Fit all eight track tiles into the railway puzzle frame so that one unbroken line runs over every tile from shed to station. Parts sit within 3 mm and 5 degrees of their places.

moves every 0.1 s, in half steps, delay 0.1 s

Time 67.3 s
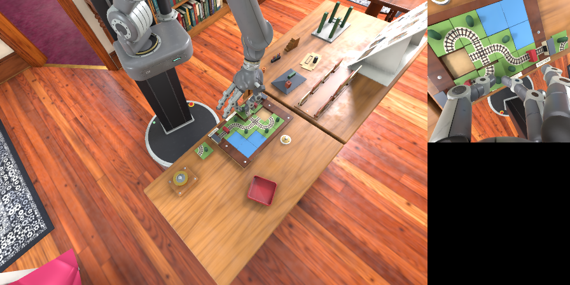C563 R515671376487594470407478471009t500482675i530595676m500515677r470600675e474521404

Re502498508
hold
hold
hold
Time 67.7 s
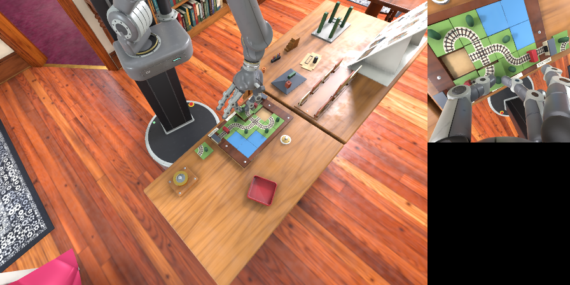C563 R515671376487594470407478471009t500482675i530595676m500515677r470600675e474521405

R499506498502496495500
R499514498503492492500e501498506
R497514499e506502513
R500510500e508504512
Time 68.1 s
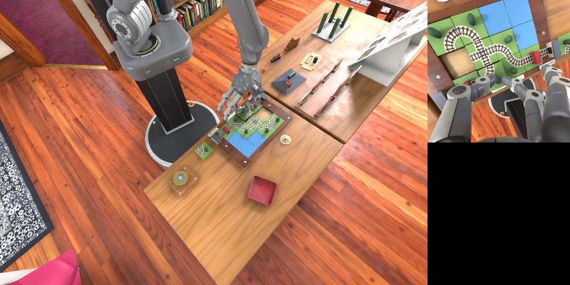C563 R515673375491595471407481467009t500482675i530595676m500515677r470600675e474521406

R503506501e510504511
R504504498e508504512
R502506499501500493500e501498522
R496508500501500484500e500494542
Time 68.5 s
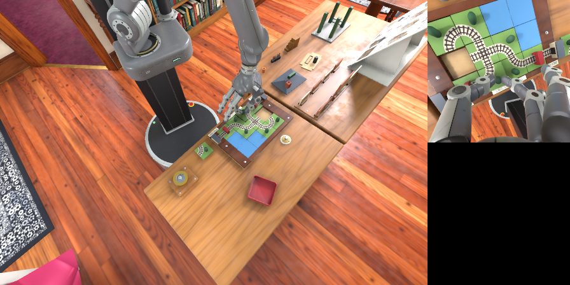C563 R515675375492595471407482467009t500482675i530595676m500515677r470600675e476522408

R492506502500500485500e503494549
R494506501499500489500e505498540
R497504499499500494500
hold
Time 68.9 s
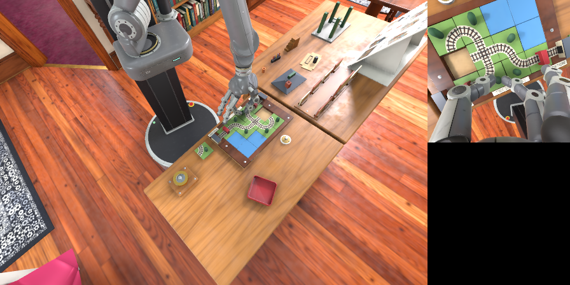C563 R514677375501596471406492468009t500482675i530595676m500515677r470600675e477521417

hold
hold
Rt500509497i500499500m500488496
R500498500t500503499i500499500m500496499
Rt500499500i500501500m500501500e500500509
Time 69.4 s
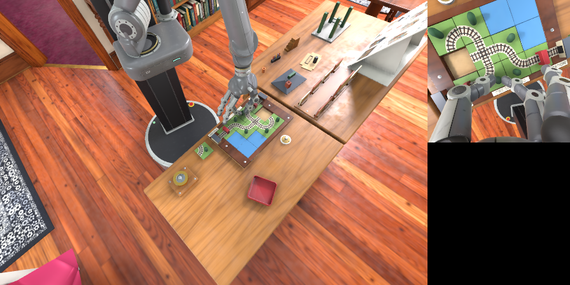C563 R514677375502596471406492467009t500482675i530595676m500515678r470600675e477521418

R500496500t500498500i500501500m500502500
R500494500t500496500m500503500
R500492500t500496500m500504500e497496508
R499484498t500492500i500514492m500508500r500512493e492492511
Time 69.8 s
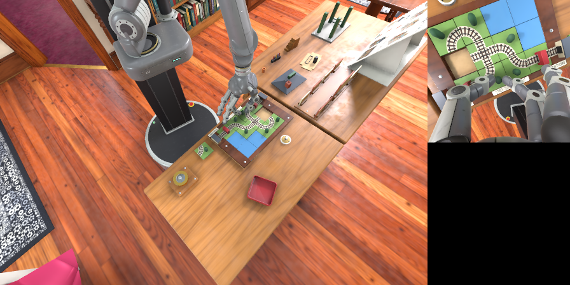C563 R514676375502596471406492468015t500480676i530596676m500518678r470600675e476521419

R495476494500502500500i500520488r500514491e483486506
R481474483500508500500i500521487r500513491e479484503
R467476467500514500500i500516489r500509493e479486503
R451480452500520500500i500511492r500512491e485490500
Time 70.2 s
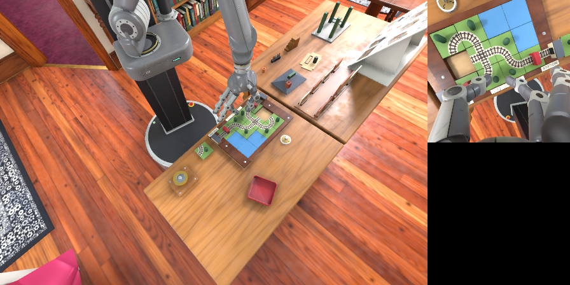C563 R511671373501596471405492471029t500473676i530615665m500525678r470613666e472517421

R440486442501524502500r500510492e489492492
R437490437501526502500i500503497r500507494e490494478
R436494435498526501500i500503497e490496469
R436496435498524501500
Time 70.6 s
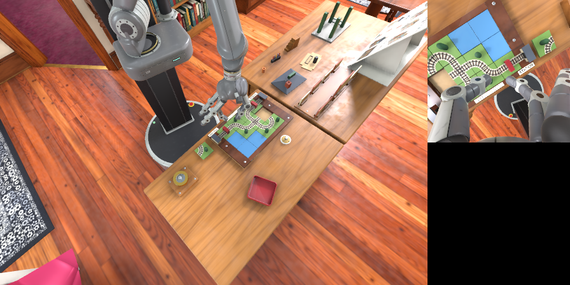C563 R498668360495596472401492490030t500472676i530622660m500525678r470623658e469516416

R435498436499524503500i500504496r500501499
R435500436501524502500
R438502438500524500500
R447504448498522501500i500503497
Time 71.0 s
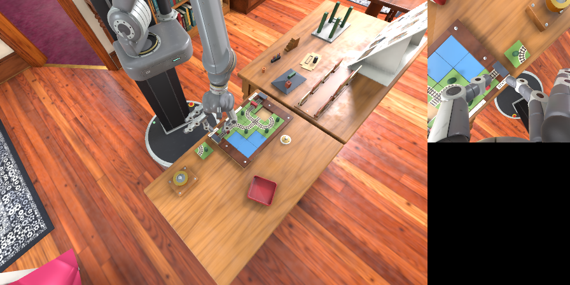C563 R484668346489596473401491508030t500472676i530621660m500525678r470624657e467516407

R459506460498518501500
R477508473500510500500
R487510486501504502500i500503497
R493510494
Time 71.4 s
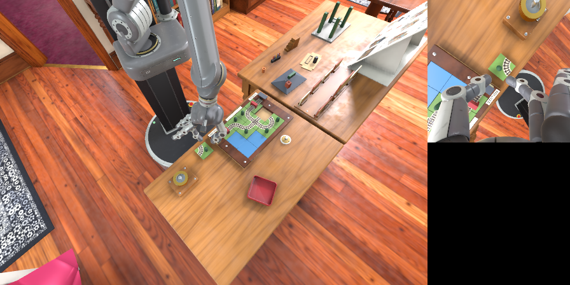C563 R476669338486596475402491519030t500472676i530621661m500525678r470624657e468518402

hold
R500502500i500503497
hold
Ri500503497
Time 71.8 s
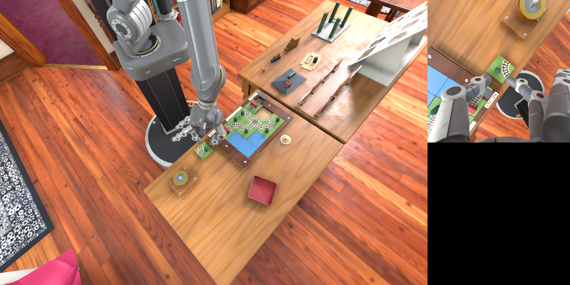C563 R475670337485596475402490519030t500472676i530619662m500525678r470624657e469518401

Ri500503497
Ri500506494
hold
R499502498t500504500m500496500
R498512492t500505500m500495500
R495522485499502498500m500495500
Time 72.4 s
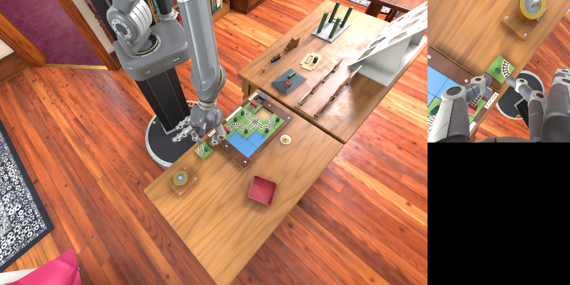C563 R475671337485596475402490519025t500475676i530619662m500523678r470624657e470519400

R494528483t500505500m500495500
R496528486500500500500t500505500m500495500
R500522491t500505500m500495500
R500512496t500505500m500495500
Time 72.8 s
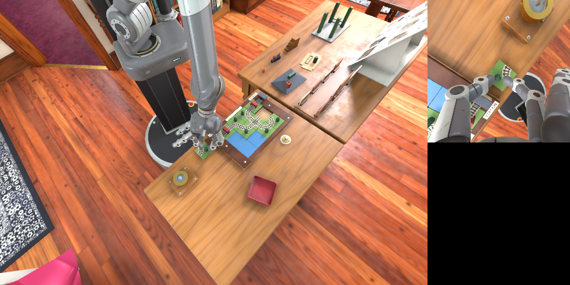C563 R474677334485596475402490520015t500479676i530619662m500518678r470624657e473523396

R499506498t500505500m500495500
Rt500501500m500496499
Rt500505498i500503497m500490496r500496504
R500498500t500509496i500499501m500483492r500493506
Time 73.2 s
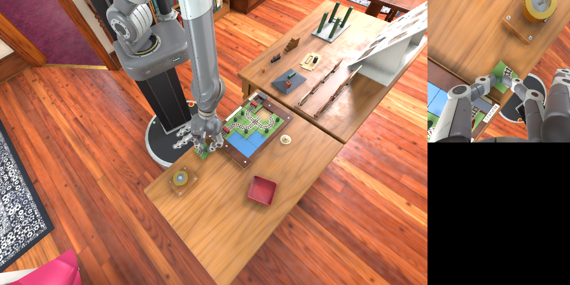C563 R474678333485596474402490520011t500482676i530619662m500516679r470624657e474524395

R500486500t500511495i500495504m500482492r500493506
R501472502t500512495i500494504m500482492r500492506
R505456506500496500500i500494504r500492506
R511446510500490500500i500494504r500492506
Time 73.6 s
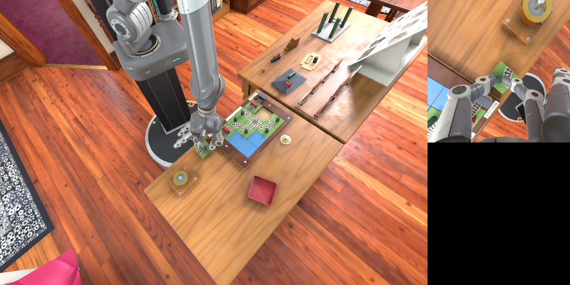C563 R475672334486596474402491518009t500483675i530612667m500515678r470615665e470520398

R524450518499480503500i500492505r500492505
R533460524500470504500i500492505r500492505e471474531
R540474530500466504500r500492505e476480524
R543484531499466503500i500495503r500492505
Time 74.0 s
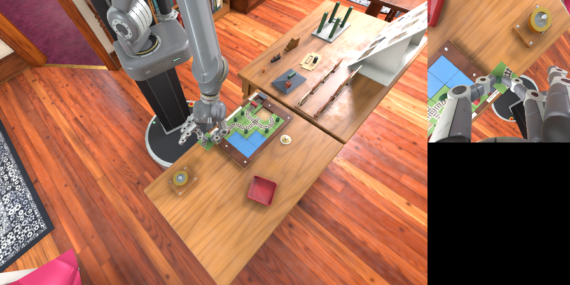C563 R481664338489595472401489501009t500483675i530604672m500515678r470606670e464515404

R544492532499466503500
R547496533499466503500
R547498533499466503500
R547498535499466503500
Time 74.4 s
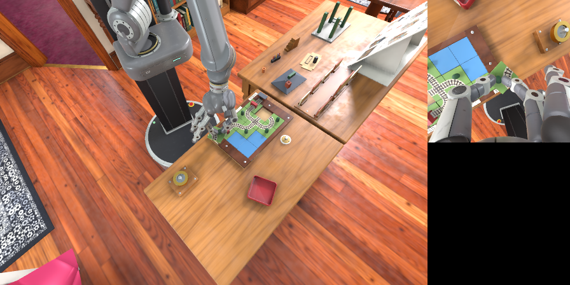C563 R491662345495595469404487475009t500483675i530601674m500515678r470600675e463513409

R549500534499466503500
R549504534498466501500
R550506536500466500500
R548504537499466503500
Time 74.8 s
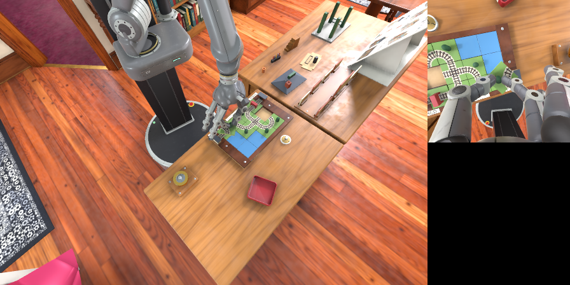C563 R503663354503594467416484448009t500483675i530600674m500515678r470600675e465513414

R547506535499466503500
R550508536498466501500
R549508534498466501500
R547506535498466501500
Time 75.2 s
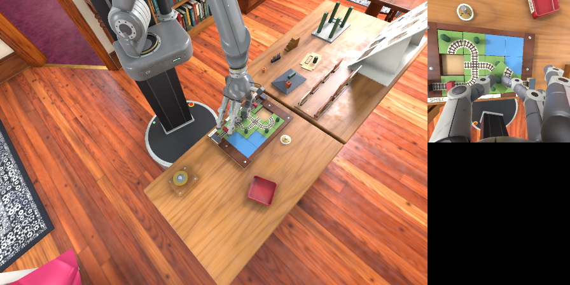C563 R513664361509594467430482430009t500483675i530600674m500515678r470600675e467514416

R547506535498468501500
R547508535497466499500
R547510533497466499500
R546510532498466501500
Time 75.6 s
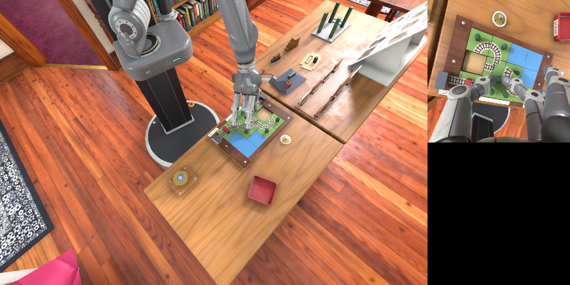C563 R526666370517594469454480414009t500483675i530600674m500515678r470600675e471517419

R543512531498466501500
R540512530497468499500
R534512526497472499500
R526512517500478500500
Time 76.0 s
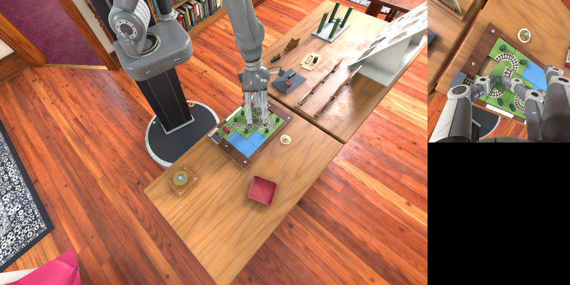C563 R534668375523593472474478406009t500483675i530600674m500515678r470600675e473519419

R516514510500488500500
R510514507499494498500
R505510506
R500506500
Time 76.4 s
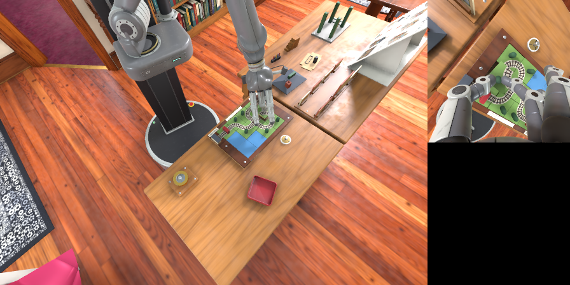C563 R538672378526593473483477404009t500483675i530600674m500515678r470600675e477521420

hold
R500500500
hold
hold
hold
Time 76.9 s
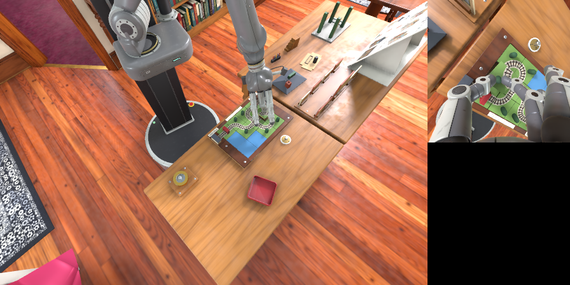C563 R538672378526593473482478404009t500483675i530600674m500515678r470600675e477522420

R500508500506492504500
R499514498511486504500
R499512494508490503500
R500510500
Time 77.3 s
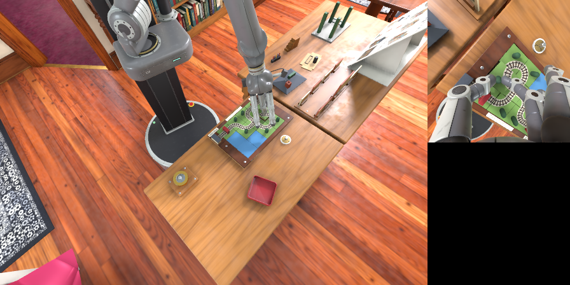C563 R538674377525595480489482402009t500483675i530600674m500515678r470600675e477522410

R501506506
R501504506502500499500
R498504501508500498500
R498504496515500500500
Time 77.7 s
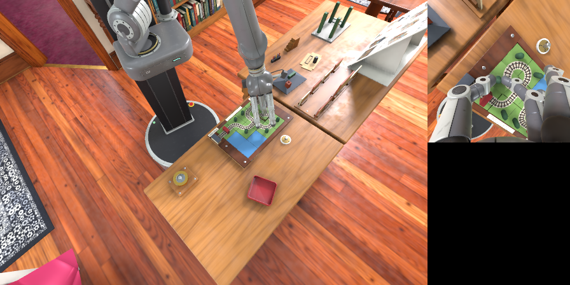C563 R538676378526595482490484402009t500483675i530600674m500515678r470600675e477523407

R501506493515500500500
R499506494513500500500
R499502498
R501502497
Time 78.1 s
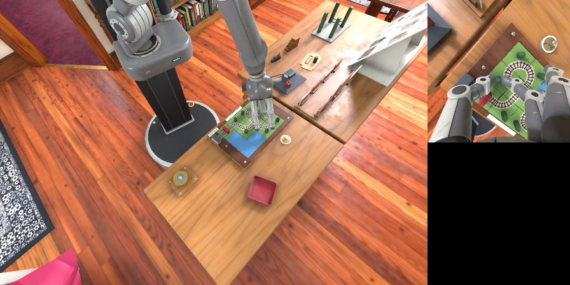C563 R538676377525596491490493401009t500483675i530600674m500515678r470600675e473524394

R500500500502500499500
hold
hold
Rt500509497m500486495
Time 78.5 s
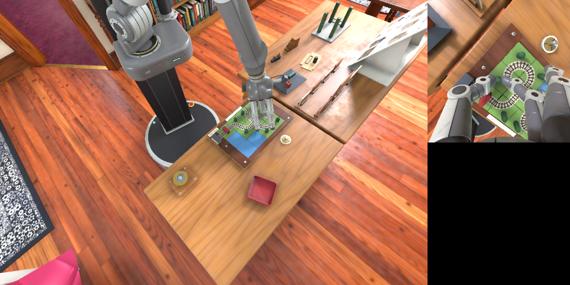C563 R538677377526596491490494401009t500483675i530600674m500515678r470600675e472524393

R500498500t500503499m500494498
Rt500499500m500501500
Rt500498500m500502500
R500496500t500497500m500503500e501496511
R500492500t500496500m500503500e498494510
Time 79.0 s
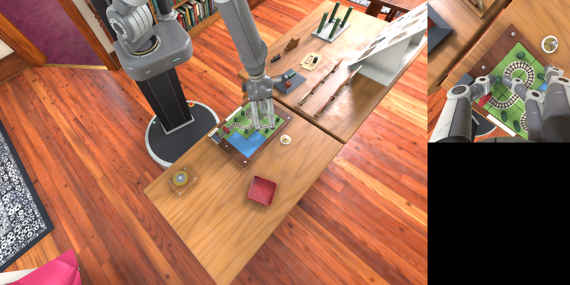C563 R538676377526596491490494401013t500481676i530600674m500517678r470600675e472523394

R500484500t500489500i500511493m500511500r500511493e488490503
R496476497t500481500i500517488m500519500r500518488e479486499
R492462497499498498500t500475500i500518487m500525500r500519487e468478497
R486450493t500473500i500514489m500527500r500514489e454470497
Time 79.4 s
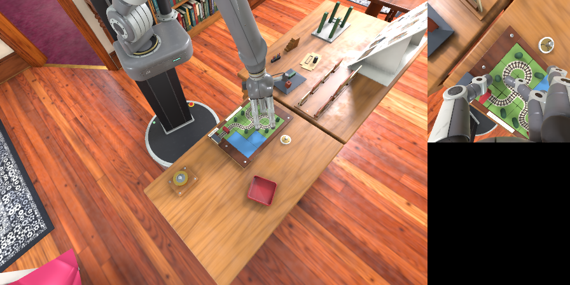C563 R537672377526596491490494401038t500469676i530612667m500530678r470611667e468520394

R472440487498496496500i500509493r500509493e435464493
R459436477497492495500i500506495r500506495
R450438473497492495500
R449440471498492496500e418466503
